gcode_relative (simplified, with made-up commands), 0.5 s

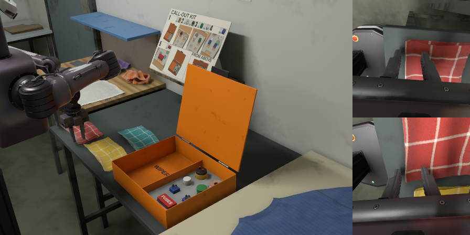R 325 123 808, 0 0 -100, 100 -10 0, 34. L 345 324 807, 0 0 -100, 100 -10 0, 34. Base. Camera -310 -1326 1646, 57 69 -45, 75 -66 -6

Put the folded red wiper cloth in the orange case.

T1 G91 G1 X0.2 Y0.4 Z-9.6
T2 G91 G1 X0.8 Y-0.4 Z-9.9
